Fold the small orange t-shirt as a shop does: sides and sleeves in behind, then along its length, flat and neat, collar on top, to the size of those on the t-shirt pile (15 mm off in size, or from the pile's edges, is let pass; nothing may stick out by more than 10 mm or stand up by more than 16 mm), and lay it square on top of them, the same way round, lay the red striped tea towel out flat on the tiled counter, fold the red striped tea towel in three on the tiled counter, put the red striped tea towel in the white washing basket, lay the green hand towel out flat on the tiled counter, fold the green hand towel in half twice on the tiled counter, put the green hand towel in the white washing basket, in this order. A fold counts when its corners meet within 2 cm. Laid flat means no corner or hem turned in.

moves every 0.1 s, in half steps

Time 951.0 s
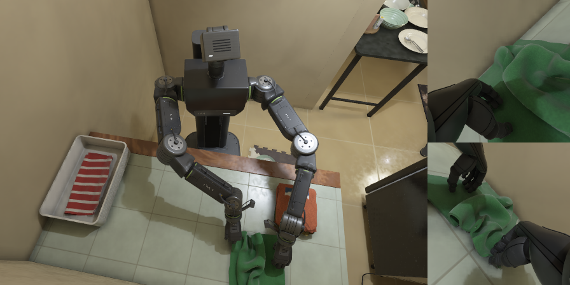C562 R527758277500600494506494400000t513531606i518544606m503544606r489541603l477542592e464694344 L565758260500600500515500599035t512484605i518437605m504437605r489436602l477435592e591702353

R499506502t501521492i499490496m501493497
Rt503534484i498484492m501489495 Li501499500
Rt505541477i497478489m501487494
Rt506534479
Ri498483491
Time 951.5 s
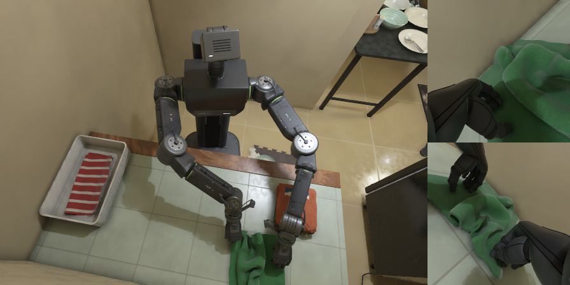C562 R527758277500600494506494400000t511544603i518539604m503541605r489539603l477540592e464694344 L565758260500600500515500599035t512484605i518436605m503436605r489436602l477435592e591702353

Rt506529481i497482490
R497504501 Lt500501499i500500499m500500499
R497502501
R497498501t506530481
R497492501e496508498 Lt500499500r500502500l500502500
R497486501e494510498 Lt501491499i499503500m500501500r500504500l500504500
R497484501e494510498 Lt502482497i499508500m500504500
Rm502490494 Lt502478495i499511499m500505500
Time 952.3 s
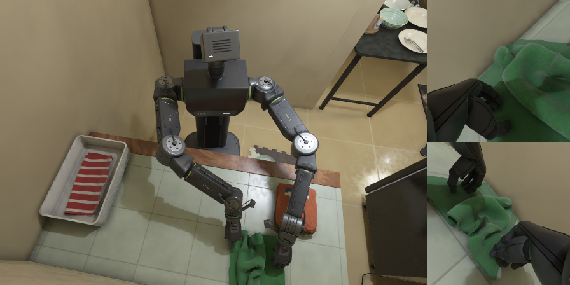C562 R527757277500600494506494400000t511545602i518539605m503541605r489539603l477540592e463694344 L565758260500600500515500599030t513481603i518438604m503437604r489439602l477437592e591702353

R498492504 Lt501487497i500508499m500505500r500503500l500503500
Lt500497500m500504500r500505500l500505500
Rt502490503i499503501m501503501r500503500l500501500 Lt499505502i500500501r500506500l500506500
Rt501489504i500503500l500504500 Lt499506503m500501501
Rm501502501r500503500 Lt499506502i500499501r500503500l500503500
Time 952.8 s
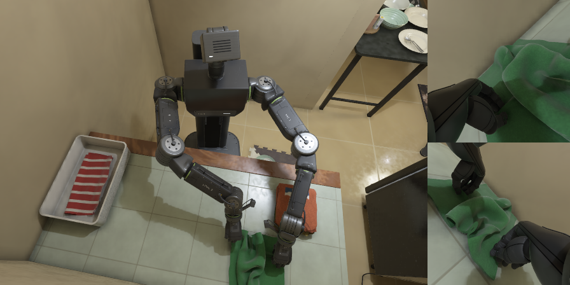C562 R527756277500600494506494400000t511545602i518542605m503540605r489541602l477541592e462694344 L565758259500600500515500599011t513469602i517446604m503444604r489446602l477444592e591702353

Rt500494502i501499498r500502500l500503500 Lm500501501r500502500l500502500
R499496502t499484504i501508502m499510502r499509501l497509502 Lt500503501r500502500l500502500
R498492504t499472504i503521503m498523502r499520501l498521502 Lt500503501
R498486506t499461503i501530501m500530501r499528500l500525500
R497484507t500465501m501520500r501521499 Li500498501r500501500l500501500
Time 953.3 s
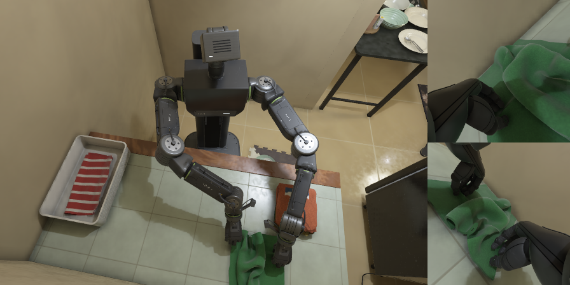C562 R527755278500600494506494400012t511531606i521555607m502555607r488556604l474558594e462694344 L565758259500600500515500599015t513473603i517446605m503444605r490448602l477447592e591702353

R499484508i499513498m502512498r501512499l501512498 Lt500502501
R499486506i498505499r501505499l501507499
Lr500501500
Rt501500500 Li500499500m500501500l500501500
Lr500501500
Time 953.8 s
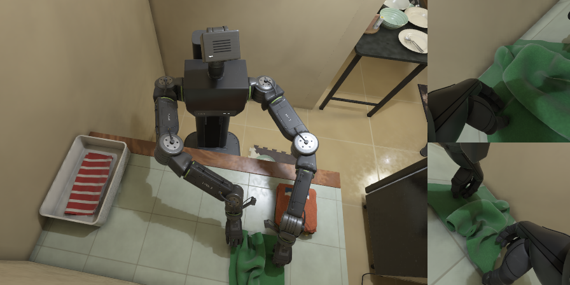C562 R527753279500600494506494400056t511505605i519573605m503573605r490573602l477574592e462692344 L565758260500600500515500599015t513473604i517446605m503445605r490449602l476448592e591702353

Ri499500500
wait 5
R497500503
R497504503
R498508504
R498512504502500501500
R501512503
